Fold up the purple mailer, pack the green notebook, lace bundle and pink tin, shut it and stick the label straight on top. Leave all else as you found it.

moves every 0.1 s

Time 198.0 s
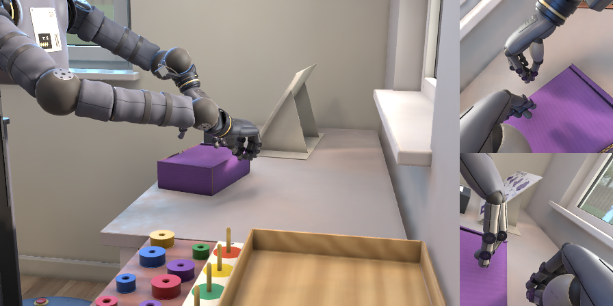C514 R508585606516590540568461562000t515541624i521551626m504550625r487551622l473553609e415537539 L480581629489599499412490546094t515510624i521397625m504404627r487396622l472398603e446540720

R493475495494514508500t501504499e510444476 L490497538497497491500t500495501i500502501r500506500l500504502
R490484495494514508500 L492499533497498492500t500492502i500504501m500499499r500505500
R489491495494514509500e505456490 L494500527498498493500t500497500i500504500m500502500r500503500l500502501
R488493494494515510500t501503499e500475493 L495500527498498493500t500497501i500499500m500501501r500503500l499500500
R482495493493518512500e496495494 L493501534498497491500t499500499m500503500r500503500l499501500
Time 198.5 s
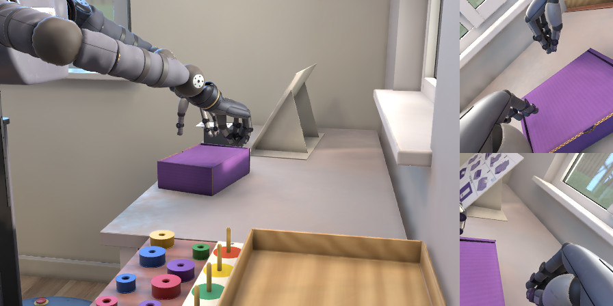C514 R503576603509596525587480545000t515541624i521551626m504550625r487551622l473553609e418512530 L476580646505600494410507542085t516503625i520405627m504401625r488401622l473403606e435538739

R476497493491522513500e496499495 L491500542497496489500t499498499i501503498m500505500r500505500l500504502
R474498493489524513500t501502499i500498499m500501500r500501500l500501500e501496500 L489500546496496487500m500504500r500505500l500503501
R475498493489525514500t501500500i500501499m500503500r500503500l500503500e506492505 L489500548496497487500t500495500i500507499m500507500r500505500l500504501
R476498493489525515500t500497500i500507501m500506500r500505500l500505500e511490511 L490501548496497487500t500495500m500505500r500505500
R478498493490523515500i500504500r500505500l500505500e513489514 L490501547497496487500t500492500i500507500m500507500r500507500l500506501
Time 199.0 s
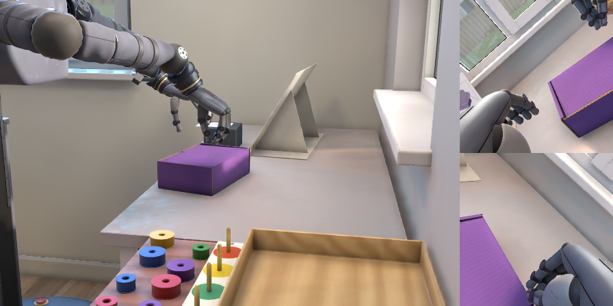C514 R488575598491599506600509503000t515540624i521554626m504553625r487553621l473555609e419510531 L472579671529595488411531534074t515498625i521409626m504409625r488409622l473410609e414527762

R486498497493515510500r500503500 L490501547497496487500t500490500i500504500m500505500r500505500
R495500499 L490501547496496487500t500493500i500506500m500507500r500507500l500506500
L490501547496496487500i500504500l500505500
L490500546496496487500t500494500i500507500m500508500r500507500l499504500
L491500546496496487500t500491500i500510500m500505500l499505500
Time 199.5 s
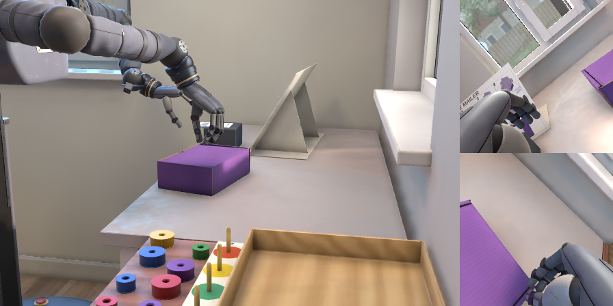C514 R484574597483599502598517489002t515538624i521556626m504556625r487556622l473559609e421507533 L467579697552584485420554525055t515488624i521418626m504418626r488419622l473419609e400505772

L491501547496496487500t500494500i500507500m500508500r500508500l500505500
L490501547496496487500t500495500i500505500r500505500l500505500
L490501546496496487500t500494500i500506500m500508500r500508500l500505500
L491501546496496486500t500491500i500506500l500505500
L491500544496497487500t500496500i500506500m500506500r500505500l500505500
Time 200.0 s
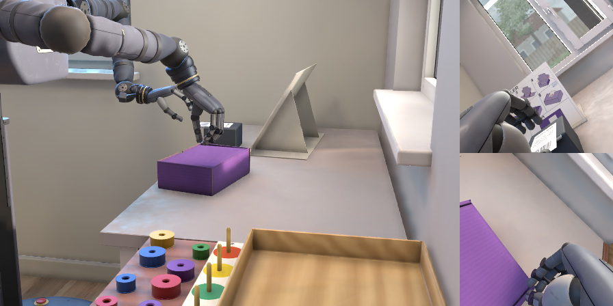C514 R485574597483599502598517489002t515538624i521556626m504556625r487556622l473559609e421507533 L462579723572567484435574515033t515477625i521429626m504429626r488429622l472427609e398497773

L494500527498498492500t500496500i500505500m500505500r500504500l500504500
L498500509t500497499i500503499m500502499
Lt500498500i500501500m500502500
Lt500499500
hold
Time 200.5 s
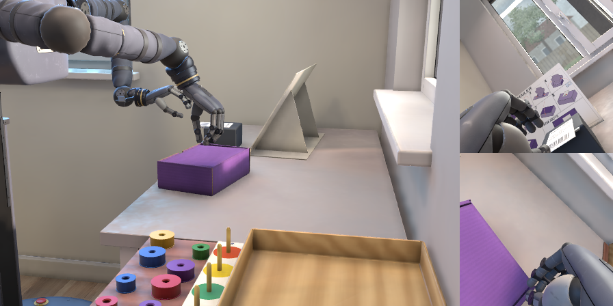C514 R485574597483599502598517489002t515538624i521556626m504556625r487556622l473559609e421507533 L461579730577562484440579512025t515473624i521433626m504434625r488433622l472431609e398498773

hold
L507514499498499493500t500497499i500502499m500501499r500501500l500501500
L513526497497498486500t501493499i500505499m500502499r500502500l500502500
L515527496497498485500t500498500i500502500m500501500l500502500
L515522497498498488500t500496499i500502500m500501500r500502500l500502500
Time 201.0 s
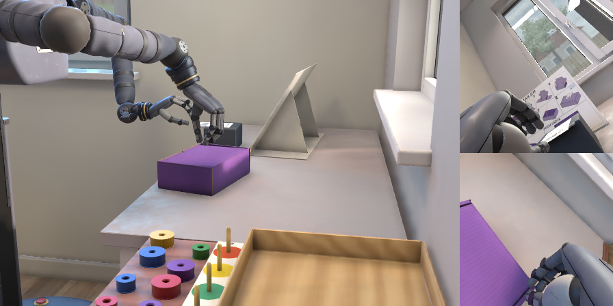C514 R485574597483599502598517489002t515538624i521556626m504556625r487556622l473559609e421508533 L466587730586548484453588508017t516469624i521437625m504435625r488435622l472432609e398515771

L515513497499499493500t500501500i500499500m499500500
L514504496t500496499i500502499m500501499l500501500
L514501497t500502501i501500500m500500501
L514501498t500497500i500502500m500501500
L509500499t500494498i500504499m500502499
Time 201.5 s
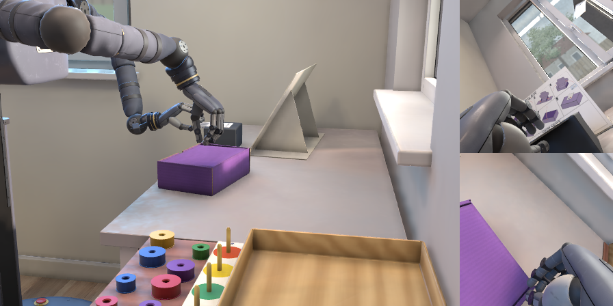C514 R485574597483599502598517489002t515538624i521556626m504556625r487556622l473559609e421507533 L474590728589542484458591507016t515468624i521437625m504436625r488436622l472434609e399524769

Lt500502501i500500501m500501500
Li500498501
Lt500502502i500501501m500502501r500504500l500504500
Lt500496500i500505500m500505500r500505500l500505500
Lt500494500i500506500m500505500r500505500l500505500
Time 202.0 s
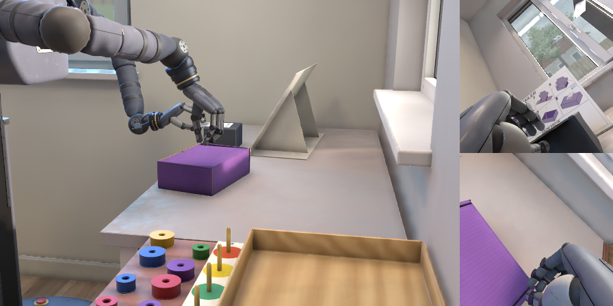C514 R485574597483599502598517489002t515538624i521556626m504556625r487556622l473559609e421508533 L475590728589542484458591507012t515467625i521440626m504439625r488439622l472437609e399524769

Lt500494500i500506500m500505500r500505500l500505500
Lt500496500i500506500m500505500r500505500l500505500
Lt500495500i500503500m500505500r500505500l500505500
Lt500495500i500500499m500506500r500505500l500505500
Lt500496498i499504498m500501499r500506500l500506500
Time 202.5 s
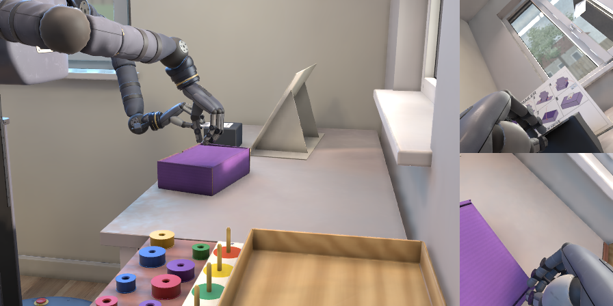C514 R484574597483599502598517489002t515538624i521556626m504556625r487556622l473559609e421507533 L474590728589542484458591507001t515461625i521444626m504445626r488446622l472445609e399524769

Lt500492497i499507498m500502498r500504499
Lt501488495i499508498m500503497
hold
L500501500500500500500t501488496l500501500
L499497500500500499500
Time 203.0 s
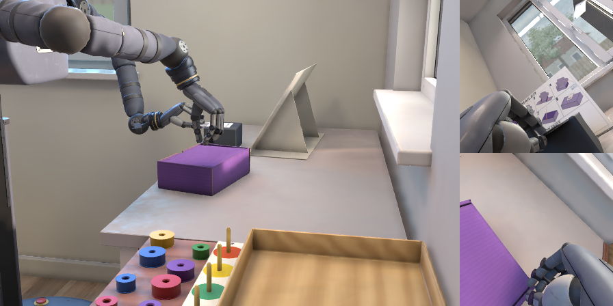C514 R484574597483599502598517489002t515538624i521556626m504556625r487556622l473559609e421508533 L475590728589542484459591507000t515459624i520446626m504446625r487448622l472449609e399524769

L498491500499500498500i500507497
L497488500499500497500r501503499
L495487500499500497500t501491497
L494485501499500495500
L494482501499500493500
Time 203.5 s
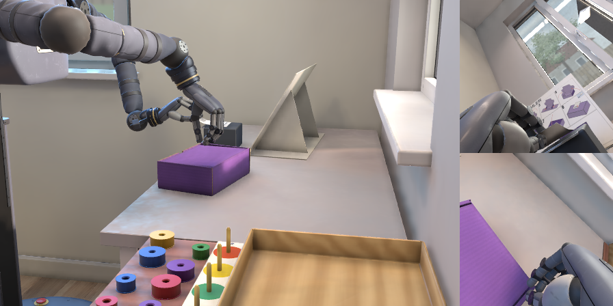C514 R484574597483599502598517489002t515538624i521556626m504556625r487556622l473559609e421508533 L473583728592536484464593506000t515458624i521447625m504446625r488450621l472450609e399521770

L493480501499500492500
L492480501499500492500
L493482498498500492500
L494484492498500493500
L498487478499502495500e505503498
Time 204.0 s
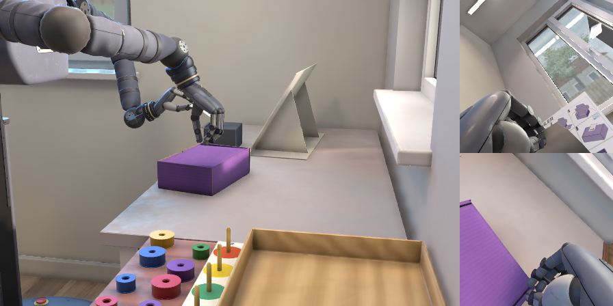C514 R484574597483599502598517489002t515538624i521556626m504556625r487556622l473559609e421508533 L469573727596523483478597504000t515458624i521447625m504446625r488451621l472450609e399519771

L502491464500503498500
L505493456500503500500
L505495454500504500500
L504496454500504500500
L504496455500504500500
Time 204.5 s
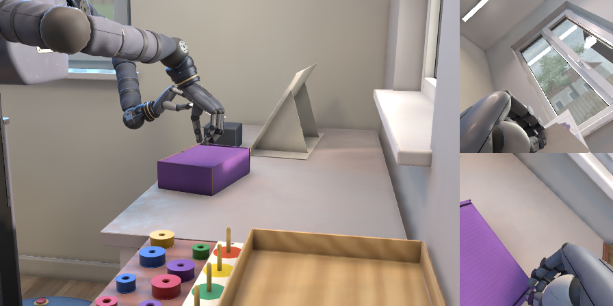C514 R485574597483599502598517489002t515538624i521556626m504556625r487556622l473559609e421508533 L471569704595521478480598505000t515458624i521447625m504446625r488451621l472450609e402526767

L504498455500504500500
L504500455500504500500
L504502454500504500500
L503503454500504500500
L503503455500503500500
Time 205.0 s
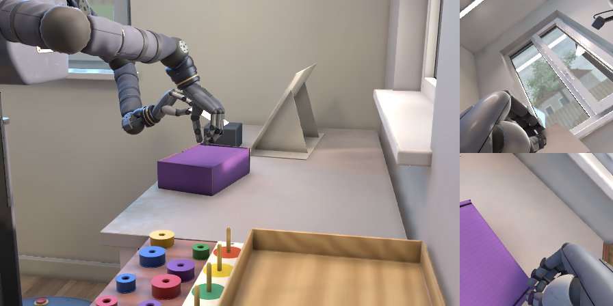C514 R485574597483599502598517489002t515538624i521556626m504556625r487556622l473559609e421508533 L473569678593521471480598506000t515458624i521447625m504446625r488451621l472450609e405541759

L504503455500503500500e512526476
L504503455500504500500e513524475
L504502454500504500500e511523473
L503502454500504500500m500501500e510523472
L503501455500504500500e511521471
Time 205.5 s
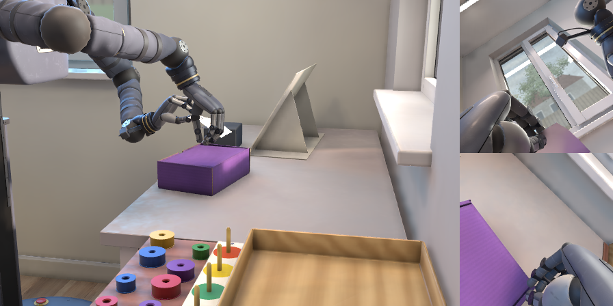C514 R485574597483599502598517489002t515538624i521556626m504556625r487556622l473559609e421507533 L476571653592520465481598507000t515458624i521447625m504446625r488451621l472450609e411555744

L504501455500503501500e511519469
L504500454500503501500
L504500454500504500500
L504499458500504500500
L502499475
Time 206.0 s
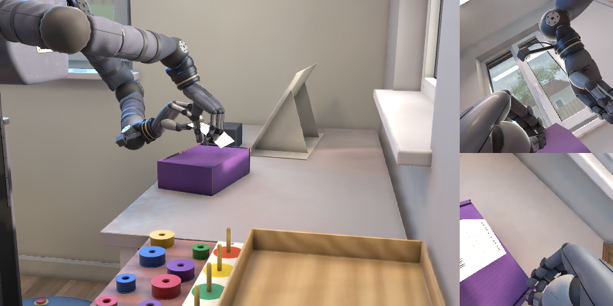C514 R485574597483599502598517489002t515538624i521556626m504556625r487556622l473559609e421507533 L478571627589521459481598508000t515458624i521447625m504445625r488451621l472450609e417565726

L500500492
hold
hold
L500500501
hold
